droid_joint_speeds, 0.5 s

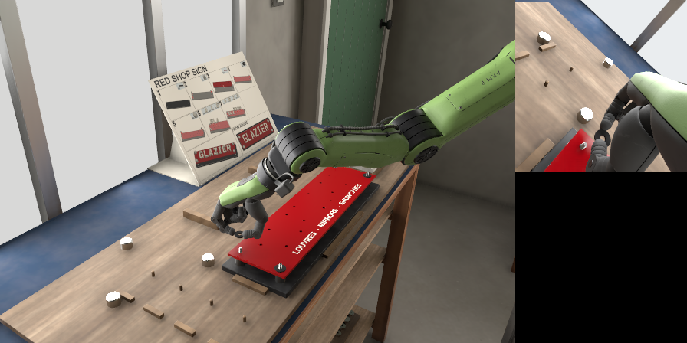R joints 35 35 64 -80 52, 576 -546 80, 0 0 -100, 38 -93 0, 7, tips 18 31 107, 18 61 108, 7 45 63, -10 43 56. Torso joints 739. Base. Camera 1093 -61 579, -68 -58 -45, -65 76 1

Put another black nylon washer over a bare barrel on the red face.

[-0.02, -0.04, -0.04, 0.10, -0.06, 1.00, 0.000, 0.000, 0.000, 0.000, 0.000, 0.000, 0.000, 0.000, 0.000, 0.000, 0.000, 0.000, 0.000, 0.000, 0.000, -0.002]
